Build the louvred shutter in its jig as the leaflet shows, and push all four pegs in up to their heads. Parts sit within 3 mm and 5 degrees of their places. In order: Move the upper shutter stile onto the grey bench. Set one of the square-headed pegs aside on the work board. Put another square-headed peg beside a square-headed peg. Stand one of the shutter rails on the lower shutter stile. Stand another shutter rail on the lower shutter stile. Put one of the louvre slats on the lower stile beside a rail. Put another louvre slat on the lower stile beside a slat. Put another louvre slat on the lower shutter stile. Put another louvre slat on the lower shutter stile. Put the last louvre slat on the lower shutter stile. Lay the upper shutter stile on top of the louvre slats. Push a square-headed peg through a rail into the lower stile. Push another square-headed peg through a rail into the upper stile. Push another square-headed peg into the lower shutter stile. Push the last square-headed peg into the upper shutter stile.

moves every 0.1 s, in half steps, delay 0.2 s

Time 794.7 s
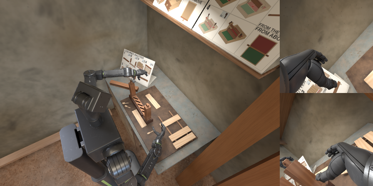C551 R527775384465499594594498535062t512502604i518576606m503576605r489577602l477575592e481760275 L500748494520594527414530458061t512498604i517424606m504424605r489423602l477424591e398706458

L504492486
hold
hold
hold
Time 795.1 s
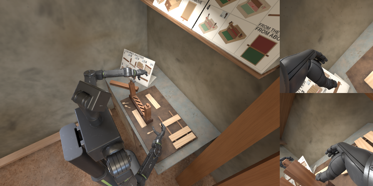C551 R527775383465499594594499535062t512502604i518576606m503576605r489577602l477575592e481760275 L501747493520594527414530459061t512498604i517424606m504424605r489423602l477424591e398706458

hold
hold
hold
hold
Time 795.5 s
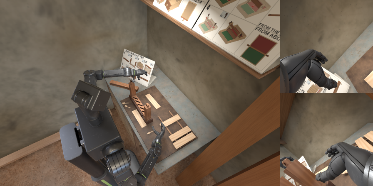C551 R527775384465499594594499535062t512502604i518576606m503576605r489577602l477575592e481760275 L500748494520594527414530459061t512498604i517424606m504424605r489423602l477424591e398706458

Lt500501500i500497500m500506499r500502500
Lt500505500i498493500m500522491r500517497l500506502
Lt500510500i496489499m501533475r501534483l503529498
Lt500511499i496490498m501531466r502538464l506543479
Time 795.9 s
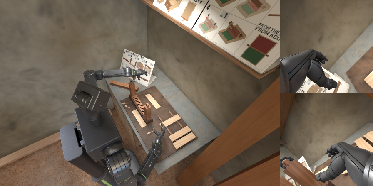C551 R527775384465499594594499535062t512502604i518576606m503576605r489577602l477575592e481760275 L501748494520594527414530459061t512499604i517422606m504428605r489425602l477424591e398706458

Lm503517469r501524462l504533462
Lm501506485r501508473l502513465
Lm500502494l499500482
Lm500500496l500498493
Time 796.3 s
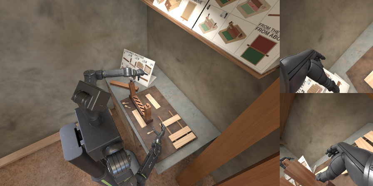C551 R527775384465499594594499535062t512502604i518576606m503576605r489577602l477575592e481760275 L501748494520594527414530459060t512510603i513412604m505463567r491466563l482469563e398706458

L501504495t500497501i499504501r500500498l500499496
L511522482497500499500t500492501i499509501
L522544466496500500500t500489501i500505501
L535564452492498502500t500494500i500501499
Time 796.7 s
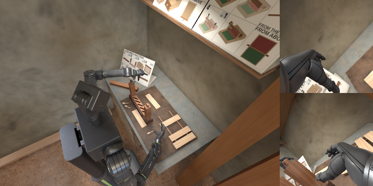C551 R527775384465499594594499535062t512502604i518576606m503576605r489577602l477575592e481760275 L501748493520594527414530459057t512509604i512416605m505464562r491466556l482467551e398706458

L545578442490498503500t500496500
L552584435487496505500t500498500i500497498
L556586430488496507500t500498500i500497498
L560586428487496510500i500497498
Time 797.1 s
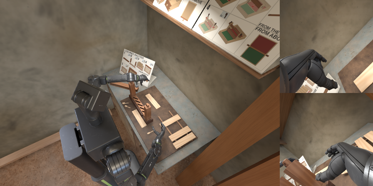C551 R527775384465499594594499535062t512502604i518576606m503576605r489577602l477575592e481760275 L507761485518596522414527456044t513500604i512423607m505464562r491466556l482467550e403718456

L562586427485496511500t500499500i500494499
L564586428485496511500t500488501i500505501m500500499r500500499l501500499
L564584428485496511500t500499500i500495498m500500501r501500500l501500500
L563584429486496513500t500502500i500498499m500500501
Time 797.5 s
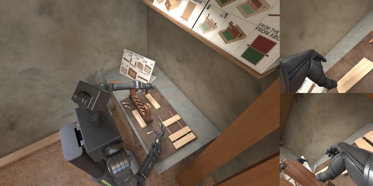C551 R527775384465499594594499535062t512502604i518576606m503576605r489577602l477575592e481760275 L518777473512598514414517452043t513498605i512421607m505463562r491466556l482467550e415732449

L561584430486496513500i500496498
L557584434487496510500i500497498
L550580443489496509500i500496498r499500500
L532574460492498507500i500496498
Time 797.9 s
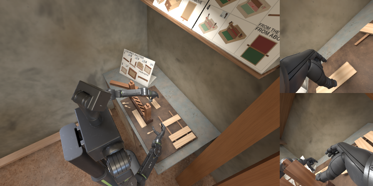C551 R527775384465499594594499535062t512502604i518576606m503576605r489577602l477575592e481760275 L529793460504600505414506449041t513497605i512423607m505464563r492466555l483467550e430742441

L516562477t500494500i501500500m500500499l500500499
L504538491t501477498i501518501m500500498r500500498l500500498
L500516496t502462493i502534497m500500497
Lt500508499i499488497m500500501r500500501l500500501
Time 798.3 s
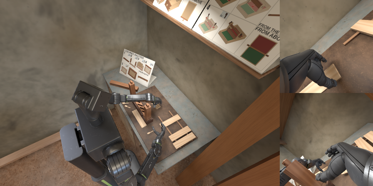C551 R527775384465499594594499535062t512502604i518576606m503576605r489577602l477575592e481760275 L535806453500600500415500447037t513494605i513425607m505463562r491466555l482467550e441746433

Li499479497
Lt499505502i499493498l500500501
Lt500493500i500509498
Lt500496500i500505499
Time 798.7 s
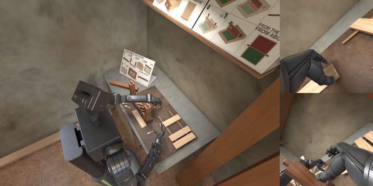C551 R527775384465499594594499535062t512502604i518576606m503576605r489577602l477575592e481760275 L535807453500600501415500447033t513491604i513428607m505464562r492467556l482467550e442747432

L498498501t500508500i500493499
Lt500515500i500487499
Lt500512500i500489500
hold
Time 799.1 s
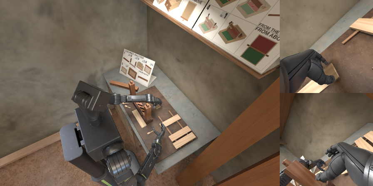C551 R527775384465499594594499535062t512502604i518576606m503576605r489577602l477575592e481760275 L535807453500600501415500447028t513488605i513432606m505463563r492467556l482467550e442747432

Li500498500
hold
hold
L498508501500498500500
L498520501
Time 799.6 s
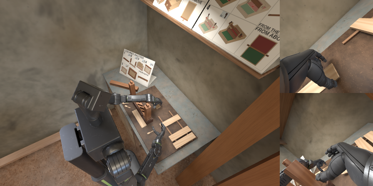C551 R527775384465499594594499535062t512502604i518576606m503576605r489577602l477575592e481760275 L535807453500600501415500447042t513498605i513424605m505463563r492467556l482467550e442746432

L498528501
L497528499
L499522498
hold
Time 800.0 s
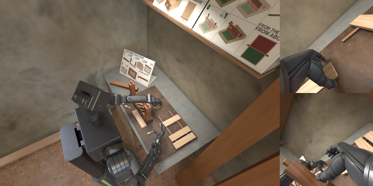C551 R527775384465499594594499535062t512502604i518576606m503576605r489577602l477575592e481760275 L535811454500600501415500447042t513498605i513423605m505463563r492466556l482467550e442747431

hold
hold
hold
Lt500498500i500503500
Lt500496500i500505500
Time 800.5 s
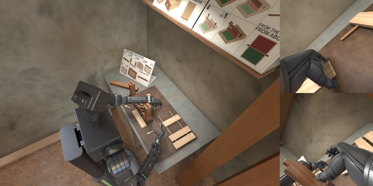C551 R527775384465499594594499535062t512502604i518576606m503576605r489577602l477575592e481760275 L535813453500600501415500447042t513498605i512424605m505463563r492467556l482467550e443747430

hold
Lt500496500i500505500
Lt500496500i500506500
Lt500496500
Lt500496500i500506500
L497502499498500501500t500496500
Lt500496500i500506500
Lt500496500
L496502498500500500500t500498500i501504500
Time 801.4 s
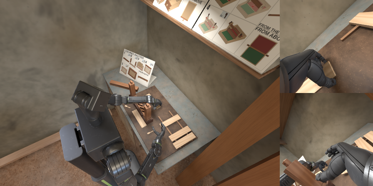C551 R527775384465499594594499535062t512502604i518576606m503576605r489577602l477575592e481760275 L535813453500600500415500447034t512493604i512430605m505463563r492466556l482467550e444747430

Lt501494500i502508500m500500498r500500498l500500499
Lt501489499i502513499m500500497l501500498
Lt501489499i502514499r500500497
Lt501488499i501514499m500500497l501500498
Lr500500498l500500498
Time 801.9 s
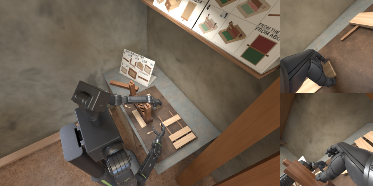C551 R527775384465499594594499535062t512502604i518576606m503576605r489577602l477575592e481760275 L535813453500600500415500447032t513491604i513430605m505463561r492467554l482467549e443747430

Lm500500497r500500498l500500498
Lr500500498l500500498
hold
Li501514498m500500497r500500498l500499498
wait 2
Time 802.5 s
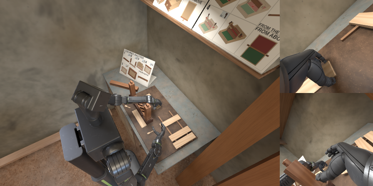C551 R527775384465499594594499535062t512502604i518576606m503576605r489577602l477575592e481760275 L535813453500600500415500447031t513491604i512431605m505463556r492467551l482467546e443747430

L497498499t501488499m500499498r500499498l500499498
L496480500
L495460503501500502500e489490520
L492436507e484484528
L492420510503500501500r500499500e481480532
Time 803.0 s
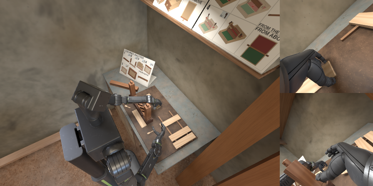C551 R527775384465499594594499535062t512502604i518576606m503576605r489577602l477575592e481760275 L535812453500600500415500447031t513491604i512431605m505462553r492466548l482465543e443747430

L485404518504500502500
L478396529504500502500
L470390543505500504500
L462392557r499499499
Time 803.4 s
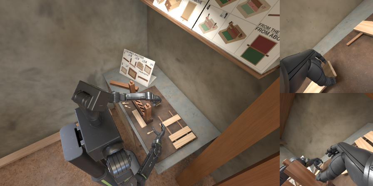C551 R527775384465499594594499535062t512502604i518576606m503576605r489577602l477575592e481760275 L533799456499600502415500447032t513491604i512432605m505462553r492465548l482465543e439744436

L454398568504500502500
L451404575504500502500
L451402575505500504500
L452398565502502503500
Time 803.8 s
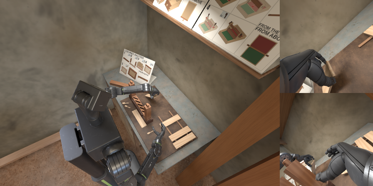C551 R527775384465499594594499535062t512502604i518576606m503576605r489577602l477575592e481760275 L527780465498600504415500447031t513491604i512432605m505462553r491464547l482465543e433737445

L448396546499514503500
L443404529498526501500
L439422510496536500500
L440440496494540501500t499487499
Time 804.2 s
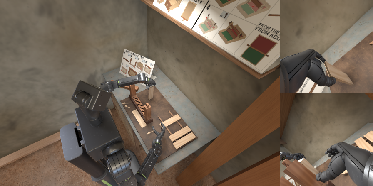C551 R527775384465499594594499535062t512502604i518576606m503576605r489577602l477575592e481760275 L519762477496600506414500449030t513491604i512433605m505462553r491464547l482465543e426728452

L442454488491544501500
L443462482491546501500
L445468481491546501500
L444472479490544499500
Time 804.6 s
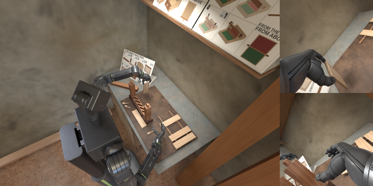C551 R527775384465499594594499535062t512502604i518576606m503576605r489577602l477575592e481760275 L508751478497600504405498470029t512490604i512434605m505462553r491464547l482465543e414719457

L444476479490544499500
L444480479490546499500t502488499
L442484480491546501500e460452503
L442488480491544501500e463454501
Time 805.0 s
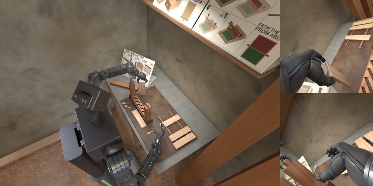C551 R527775384465499594594499535062t512502604i518576606m503576605r489577602l477575592e481760275 L498746475498600500400498498030t511490605i512433605m505462553r491464547l482465543e404710459

L445492481491540501500e469460499
L450496483493536500500e476468498
L459498485493530500500e483474498
L465500488495526499500
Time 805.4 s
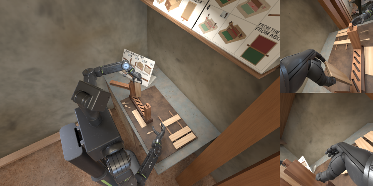C551 R527775384465499594594499535062t512502604i518576606m503576605r489577602l477575592e481760275 L488743472497600496403498525032t513491605i512432605m505462553r491464547l482465543e397702459

L473500490496520500500
L479500492497514502500
L487498494498508501500
L493498495
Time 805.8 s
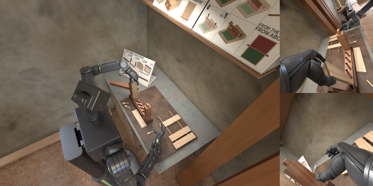C551 R527775384465499594594499535062t512502604i518576606m503576605r489577602l477575592e481760275 L482743470497600493409500541032t513491605i512432605m505462553r491464547l482465543e394697459

hold
hold
hold
hold
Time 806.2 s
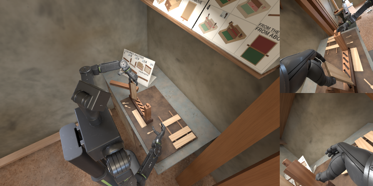C551 R527775384465499594594499535062t512502604i518576606m503576605r489577602l477575592e481760275 L480744470496600492411500545032t513491605i512432605m505462553r491464547l482465543e394697459

hold
L497498495
hold
hold
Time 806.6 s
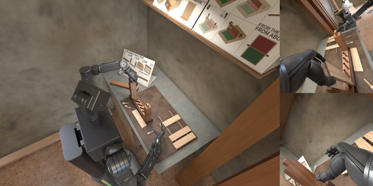C551 R527775384465499594594499535062t512502604i518576606m503576605r489577602l477575592e481760275 L480744470496600492411500545032t513491605i512432605m505462553r491464547l482465543e394697459

hold
hold
L498502497
L499504498
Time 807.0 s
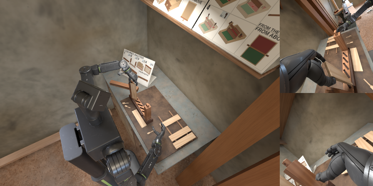C551 R527775384465499594594499535062t512502604i518576606m503576605r489577602l477575592e481760275 L480744470496600492411500545032t513491605i512432605m505462553r491464547l482465543e393697459

L502508499502502499500t500487498i502513499
L503508501
L504510502
L502510503
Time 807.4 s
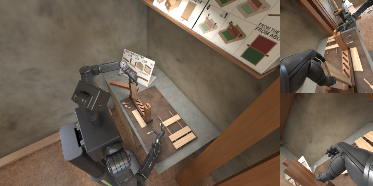C551 R527775384465499594594499535062t512502604i518576606m503576605r489577602l477575592e481760275 L480745470496600492411500545032t513492605i512432605m505462553r491464547l482465543e394697459

L502510503503502501500
L500508500
L499506498
L499506498
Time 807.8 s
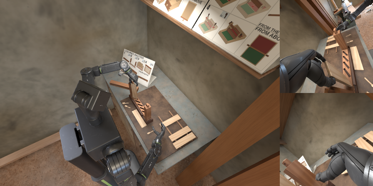C551 R527775384465499594594499535062t512502604i518576606m503576605r489577602l477575592e481760275 L481747471496600493411500546032t512491604i513432605m505462553r491464547l482465543e395701458

L499510498
L499512498
L498518497
L498524497
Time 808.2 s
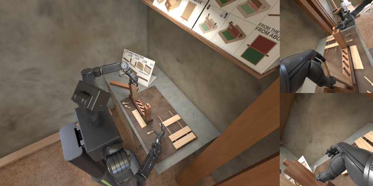C551 R527775384465499594594499535062t512502604i518576606m503576605r489577602l477575592e481760275 L481749471496600494411499546032t512491604i513432605m505462553r491464547l482465543e395702458

L500524496
L501520497
Lt502487499
L498504497
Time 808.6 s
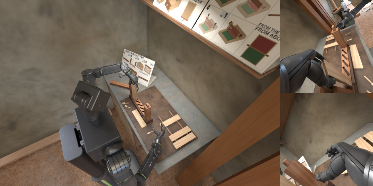C551 R527775384465499594594499535062t512502604i518576606m503576605r489577602l477575592e481760275 L481752471496600494411499546032t512492604i513432605m505462553r491464547l482465543e396704458

hold
hold
hold
L498484497
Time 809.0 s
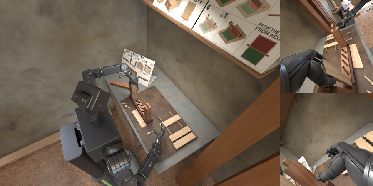C551 R527775384465499594594499535062t512502604i518576606m503576605r489577602l477575592e481760275 L481753471496600494411499546031t513492604i513433605m505462553r491464547l482465543e396705458

L498472497
L498472497
hold
L499494494
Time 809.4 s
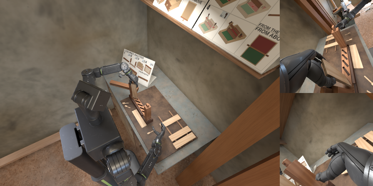C551 R527775384465499594594499535062t512502604i518576606m503576605r489577602l477575592e481760275 L481750471496600494411499546032t513492604i513433605m505462553r491464547l482465543e395703458

hold
hold
L499502498
L499508498501498497500
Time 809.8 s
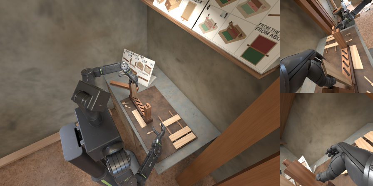C551 R527775384465499594594499535062t512502604i518576606m503576605r489577602l477575592e481760275 L481749471496600494411499546032t513492604i513433605m505462553r491464547l482465543e395702458

L500510500500498496500
L499510498500498496500
L501508497
L501508497
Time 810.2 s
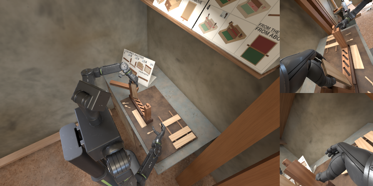C551 R527775384465499594594499535062t512502604i518576606m503576605r489577602l477575592e481760275 L481751471497600493411501545032t513492604i513433605m505462553r491464547l482465543e395703458

L501510497
L498512497
L498518497
L498520497t502486499i500512498
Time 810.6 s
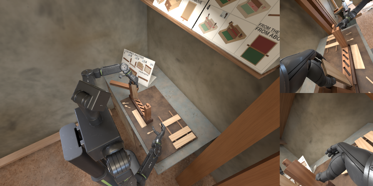C551 R527775384465499594594499535062t512502604i518576606m503576605r489577602l477575592e481760275 L481753471498600493411502545032t513492604i513433605m505462553r491464547l482465543e395704458

L498520497
L498516497
hold
hold
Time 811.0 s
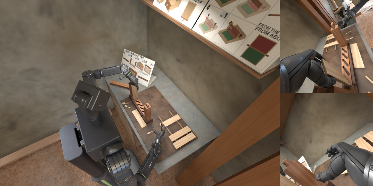C551 R527775384465499594594499535062t512502604i518576606m503576605r489577602l477575592e481760275 L481757471498600493411501545032t513492604i512432605m505462553r491464547l482465543e395706457

L499498498
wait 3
Lt500493500i500506500
Lt499500500i500501500
Lt500501500i500499500
Lt500502500i500499500
Li500498500
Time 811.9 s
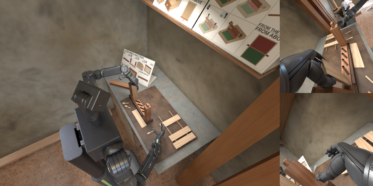C551 R527775384465499594594499535062t512502604i518576606m503576605r489577602l477575592e481760275 L481757471498600493411501545033t513493604i512431605m505462553r491464547l482465543e395707457

Lt500503500i500497500
Lt500507500i500493500m500501504r500500502l500501503
Lt500507500m500500505r500501503
Lt500506500i501497500m500500505r500501506l501501505
Lm500500505
L498484497m500500504l500500502
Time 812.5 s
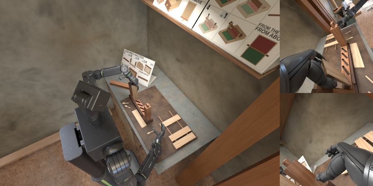C551 R527775384465499594594499535062t512502604i518576606m503576605r489577602l477575592e481760275 L481758471498600493411501545042t513498605i512424605m505463556r491465549l481466545e395707457

L498458497t499501499m500501503r500500502l500500501
L495448480503502498500m500500502l500500501
L491462445508508498500e471456498
L491496413512514497500t500499500r500500501e469482490
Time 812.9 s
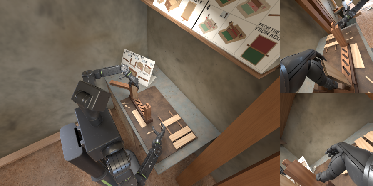C551 R527775384465499594594499535062t512502604i518576606m503576605r489577602l477575592e481760275 L481755471498600493411501545044t514500605i513424605m505463561r491465553l482466548e395705457

L497530395517518497500t500497501l500500501
L506554392519520496500r500501501
L514566392518520494500
L516572393516520495500l501501500
